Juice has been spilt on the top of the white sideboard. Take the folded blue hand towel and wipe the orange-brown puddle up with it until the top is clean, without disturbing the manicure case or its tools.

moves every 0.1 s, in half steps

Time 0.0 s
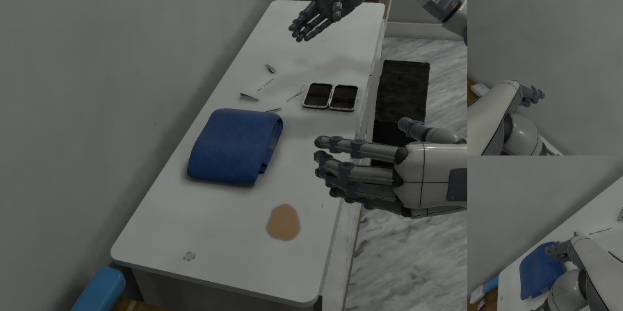C540 R532620498450522416427542554096t515488623i521606624m504606625r487607622l472604602e626634494 L528589355451523584587517546096t515512623i521394624m504394625r487393622l472396602e599635359

Lt500499500i500501500m500501500r500501500l500501500
L498504506497500500500t500489501i500512501m500512500r500512500l500509505
L496510519493502503500t500488501i500514501r500512500l500508504
L492520539489504505500t500486501i500513500m500512500r500512500
L486530557483506507500t500497500i500501500m500501500r500507500l501506502
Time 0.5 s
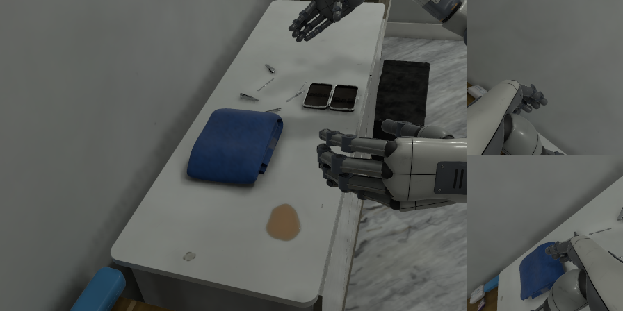C540 R532620498450522416427542554096t515488623i521606624m504606625r487607622l472604602e626634494 L527592361452527584588522543074t515498625i521410625m504407625r488407622l473407608e600637362

L482540576476510510500t500487501i500506501m500504500r500507500l500505502
L480546586472510512500t500495500i500504500m500505500e534514542
L479548591469510512500t500497500i500504500m500505500e553510516
L481548592469510512500t500501500i500499500m500501500r500501500e559504493
L481548592471510513500t501484499i500507500m500505500e552498479
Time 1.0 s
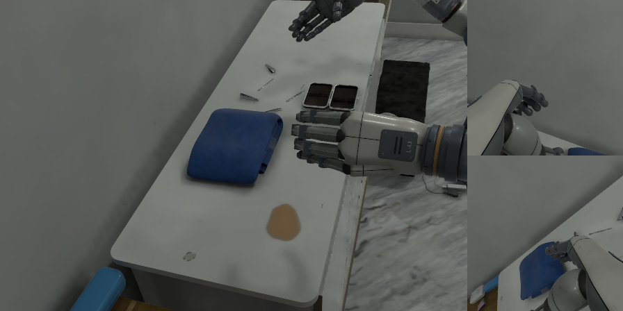C540 R532620498450522416427542554096t515488623i521606624m504606625r487607622l472604602e626634494 L521605385456544578587541526065t515492625i521413626m504411625r488412622l472411609e610640369

L480548594472510512500t500500499i500500499m500501500e538494468
L480548594470510511500t500491499i500506500m500505500e520490462
L481550592469512512500t499509500i500496500m500499500e501494481
L481550592471512513500e487502505
L478550592472510512500e477504508
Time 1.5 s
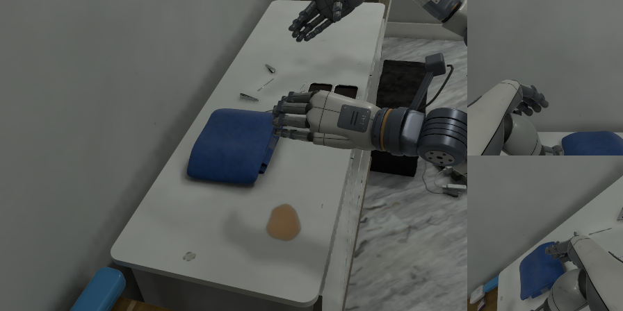C540 R532620498450522416427542554096t515488623i521606624m504606625r487607622l472604602e626634494 L516619410458560568583555503062t515491625i521414626m504413625r488413622l472411609e614639364

L479550591472510512500i500499500e473504517
L481550592470510511500e469502519
L481552588472510512500e468502521
L482556580472510512500e467500518
L482562576472508512500e466500520
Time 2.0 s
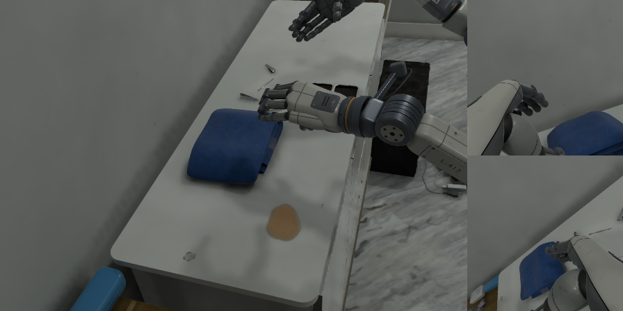C540 R532620498450522416427541554096t515488623i521606624m504606625r487607622l472604602e626634494 L511634433456572554576562479064t515493625i521413626m504413625r488413622l472411609e605639369

L483562572473508510500e467498518
L487562567476510510500e468498521
L487556559479508509500e469496519
L489544546483506507500e474496516
L493528530488504506500e484498516
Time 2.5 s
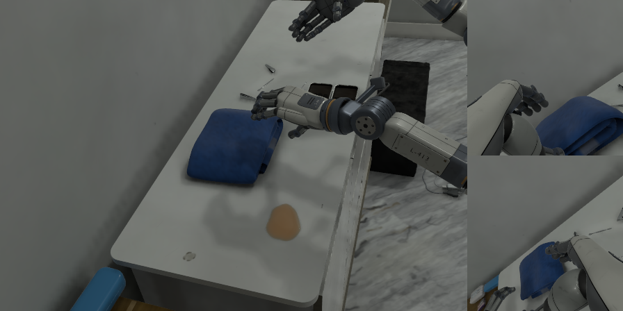C540 R532620498450522416427542554096t515488623i521606624m504606625r487607622l472604602e626634494 L507649449453578542568562461064t515493625i521413626m504413625r488413622l472411609e597639375

L497516515493502503500
hold
hold
L500500500
hold
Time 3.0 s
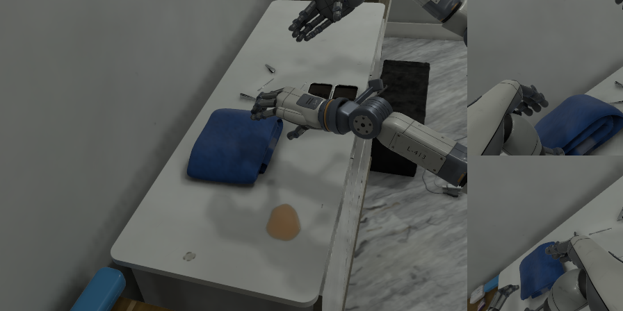C540 R532620498450522416427542554096t515488623i521606624m504606625r487607622l472604602e626634494 L507650450453578540568561459064t515493625i521413626m504413625r488413622l472411609e596639376

L498502499
L497512500
L493524503
L487540508
L483552510
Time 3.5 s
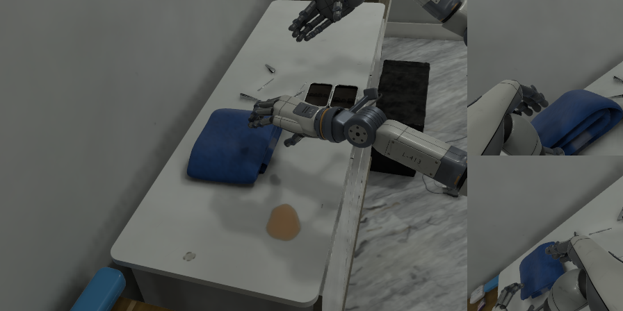C540 R532620498450522416427541554096t515488623i521606624m504606625r487607622l472604602e626634494 L505657451453579540568561459064t515493625i521413626m504413625r488413622l472411609e595638377

L483552510
L484544508t500496500i500504500m500505500r500505500l500503500
L490534507
L494528505t500496500i500504500m500505500r500505500l500503500
L496518502t500496500i500505500m500501500r500505500l500504500
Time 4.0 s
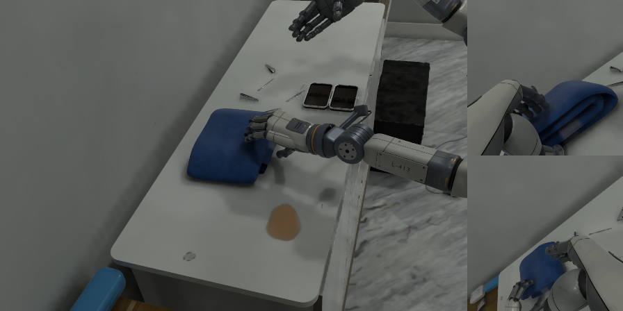C540 R532620498450522416427541554096t515488623i521606624m504606625r487607622l472604602e626634494 L501665453452578541567563460057t515489625i521418626m504416625r488418622l472415609e592638381

L498518499t500496500m500501500r500505500l500504500
L501518498t500496500i500501500m500500501r500505500l500504500
L501518498t500496500i500499500r499500500l500504500
Lt500496500r499500500l500504500
Lt500496500r500501500l500504500
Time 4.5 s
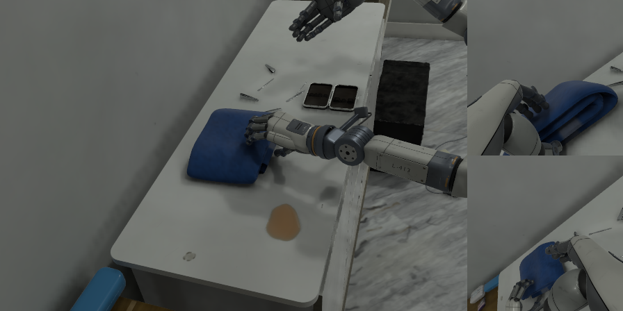C540 R532620498450522416427541554096t515488623i521606624m504606625r487607622l472604602e626634494 L501666453451577541566563460051t515483625i521418626m504414626r487418621l472422609e593638381

Lt500496500m500501500r500501500l500504500
L501518498t500496500m500501500r500501500l500504500
L502522497t500496500r500501500l500504500
L509526491t500501500m500501500r500500501l500495500
L520528482t500497499i500503500m500502500r500501500l500493500
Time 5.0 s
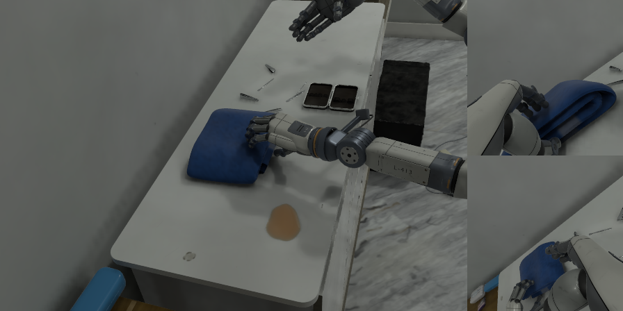C540 R532620498450522416427541554096t515488623i521606624m504606625r487607622l472604602e626634494 L502667453451576542566564460052t515479625i521414626m504410626r487414622l472423610e593638381

L537528470t500495499i500506500m500505500r500501500
L556526459r500501500
L573526457r500501500
L584526459r500501500
L590524461r500501500
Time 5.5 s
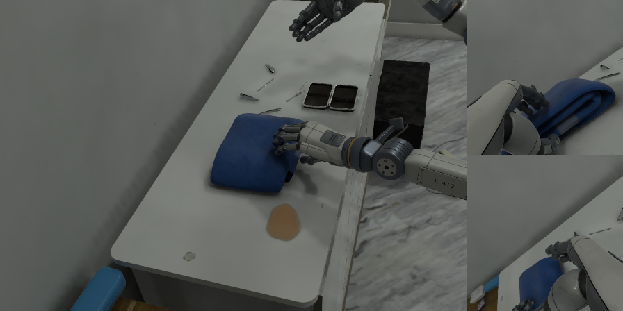C540 R532620498450522416427541554096t515488623i521606624m504606625r487607622l472604602e626634494 L518667444450576542565565461049t515474624i521412626m504408626r487411622l472419610e608640372

L593524463r500501500
L586522466r500501500
L572522468r500501500
L549522469
L529522467
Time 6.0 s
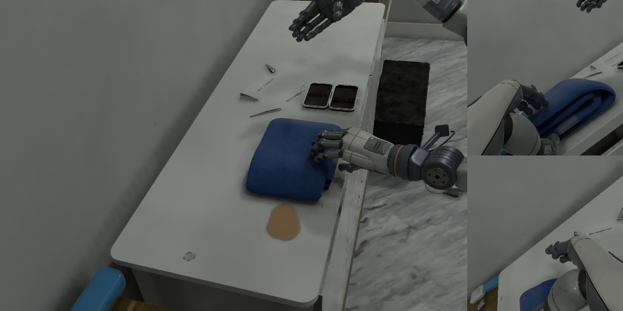C540 R532620498450522416427541554096t515488623i521606624m504606625r487607622l472604602e626634494 L535667436450576542566565461049t515474624i521412626m505408626r487411622l472419609e626638365

L510522463r500501500
L498522462
L492522460
L489522460
L489522460
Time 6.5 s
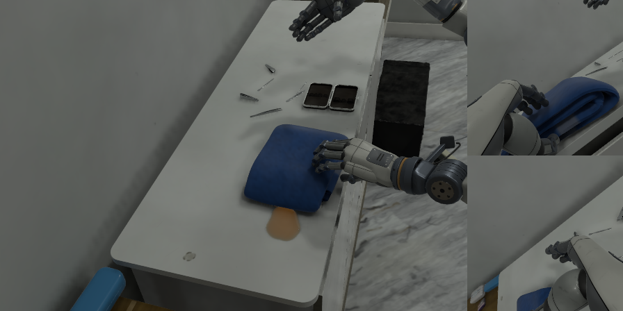C540 R532620498450522416427541554096t515488623i521606624m504606625r487607622l472604602e626634494 L534667428451576543565565460049t515474624i522413625m506408626r487410622l472419610e625635356

L489522460
L489522460
L489522460
L489522460
L489522460
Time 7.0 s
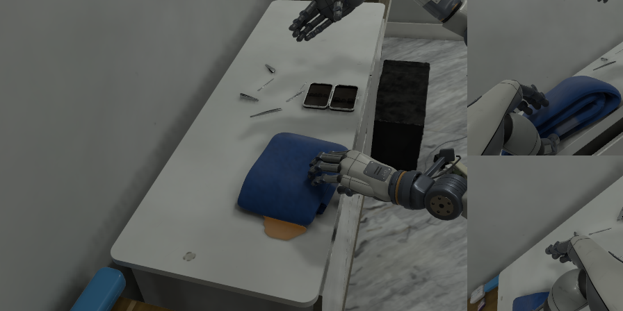C540 R532620498450522416427541554096t515488623i521606624m504606625r487607622l472604602e626634494 L531668419451576543565565460048t515474624i523413625m505408626r487410622l472419610e622632349

L489520457
L489520457
L488522455495498494500m499508499
L488520452
L486520448
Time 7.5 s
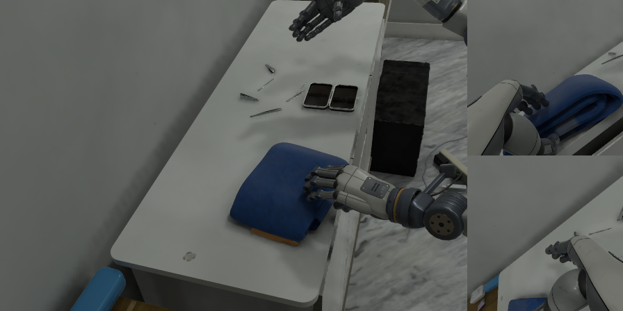C540 R532620498450522416427541554096t515488623i521606624m504606625r487607622l472604602e626634494 L528668409451576543565565460048t515474624i523413625m505409625r487411622l472419609e618627341

L485520450
L485520455
L487520466
L491518491
L493516520
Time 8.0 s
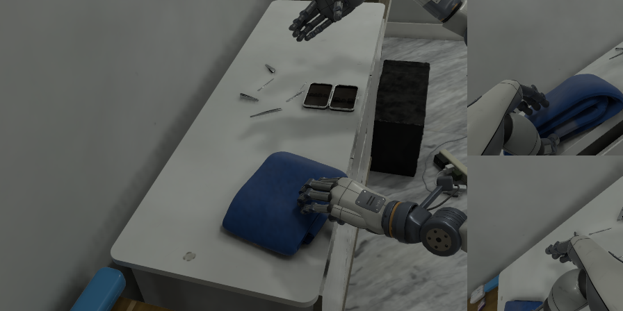C540 R532620498450522416427541554096t515488623i521606624m504606625r487607622l472604602e626634494 L524667403451576542565564460046t515474624i522415625m504411625r487411622l472419610e615623336

L491516550
L486516574r500501500
L479516584i500505500
L471514585
L464514585r500501500
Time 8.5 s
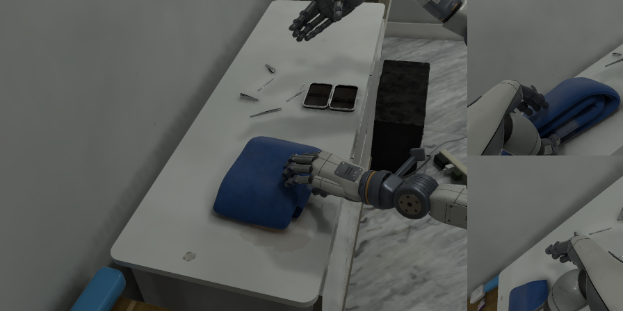C540 R532620498450522416427541554096t515488623i521606624m504606625r487607622l472604602e626634494 L518667422451577542566564460046t516475624i521416625m504412625r487412622l472419609e610633349

L457514585t499498499
L450516580
L448516576496500495500t498497499m500504500r500501500
L451516568
L457516560
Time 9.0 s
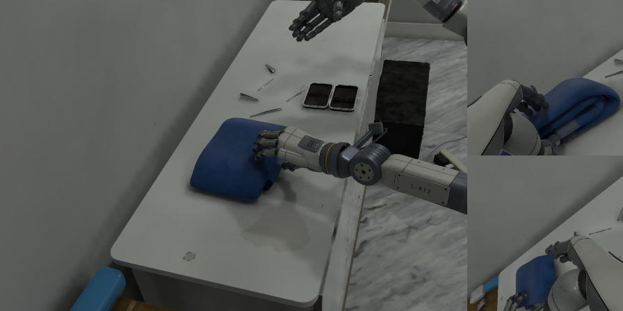C540 R532620498450522416427541554096t515488623i521606624m504606625r487607622l472604602e626634494 L504667442451577542566564460046t515476623i520417625m504412625r487413622l472419609e597638369

L470516545i501503500r500501500
L482516529
L492516514
hold
L502516501
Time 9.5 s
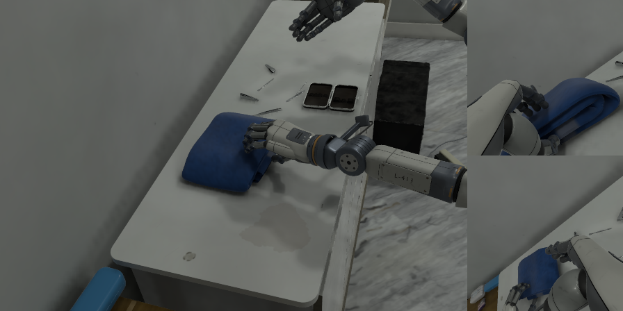C540 R532620498450522416427541554096t515488623i521606624m504606625r487607622l472604602e626634494 L501666447451577541566564460046t515476623i521417625m504412625r487414622l472419609e592637375

hold
Lt499498499m499503500
L502514501t500499500i500501500m500501500
L502512501t500501500i500499500m500499500r500499500l500499500
L502506501t500504500i500496500m500496500r500496500l500496500
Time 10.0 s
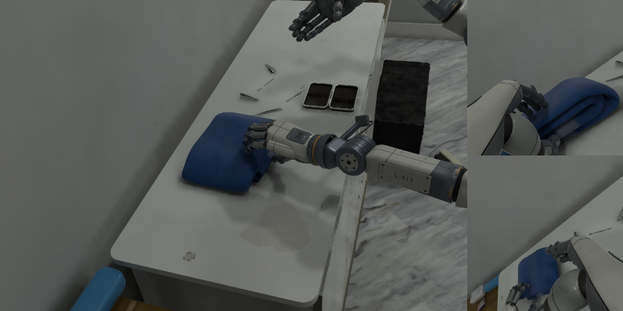C540 R532620498450522416427541554096t515488623i521606624m504606625r487607622l472604602e626634494 L501667447451577541567563460048t516476623i520415625m504411625r487413622l472419610e592637375

L503498500t500507500i500495500m500494500r500494500l500495500
L507484493t500525501i501482500m500482500r500482500l501488498
L513468485t500530500i501481499m500485500r500483500l500483494
L521452471t500526499i500489499m500491500l500487495
L527442455i500496499l500492496
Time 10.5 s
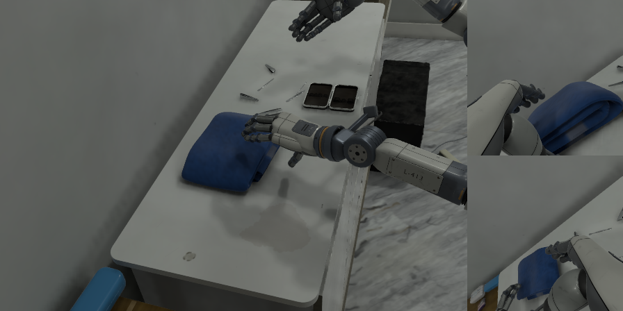C540 R532620498451522416427542554096t515488623i521606624m504606625r487607622l472604602e626634494 L505659442453578540567562459096t515509624i521396624m504393625r487393622l473401605e594637370

L529436442501500498500l499493496
L529434432504500498500
L520438421510498497500
L513444413513494495500
L506448406517494493500
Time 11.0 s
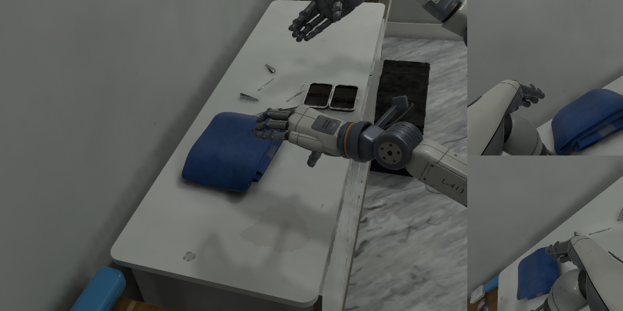C540 R532620498451522416427542554096t515488623i521606624m504606625r487607622l472604602e626634494 L511642422454576545571562466096t515512623i521394624m504394625r487393622l472398604e600632350

L502450401521494491500
L501452402521492491500
L501452402521492491500
L502454405521492491500
L500458414520494492500
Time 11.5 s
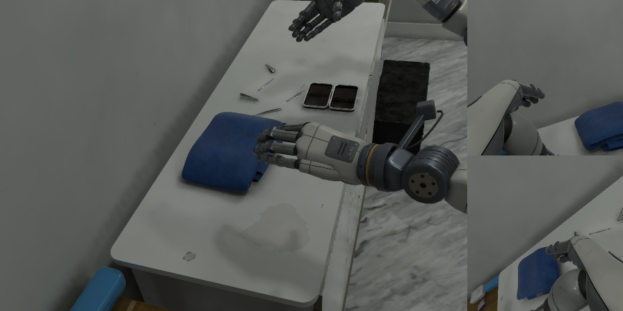C540 R532620498451522416427541554096t515488623i521606624m504606625r487607622l472604602e626634494 L512629396457570557578561484096t515512623i521394624m504394625r487393622l472398604e606613327

L500470438513496495500
L498480462508496496500
L498490479
hold
hold
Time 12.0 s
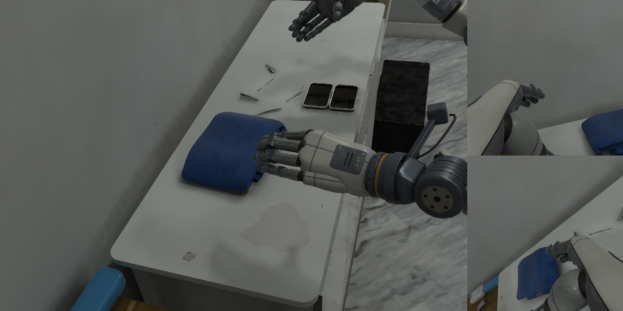C540 R532620498450522416427542554096t515488623i521606624m504606625r487607622l472604602e626634494 L512625388457568560579560489096t515512623i521394624m504394625r487393622l472398604e608601320

hold
hold
hold
hold
hold
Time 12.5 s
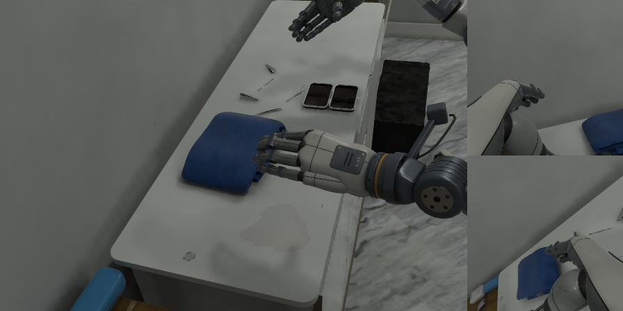C540 R532620498450522416427542554096t515488623i521606624m504606625r487607622l472604602e626634494 L512625388457568560579560489096t515512623i521394624m504394625r487393622l472398604e608601320

hold
hold
hold
hold
hold
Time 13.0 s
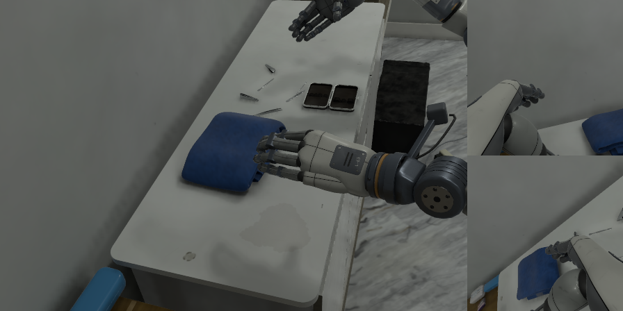C540 R532620498450522416427542554096t515488623i521606624m504606625r487607622l472604602e626634494 L512625388457568560579560489096t515512623i521394624m504394625r487393622l472398604e608601320

hold
hold
hold
hold
hold
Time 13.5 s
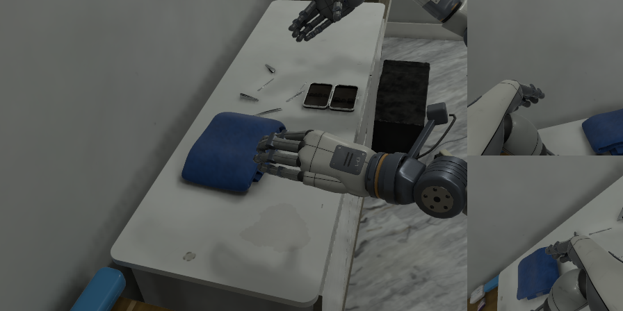C540 R532620498450522416427542554096t515488623i521606624m504606625r487607622l472604602e626634494 L512625388457568560579560489096t515512623i521394624m504394625r487393622l472398604e608601320

done
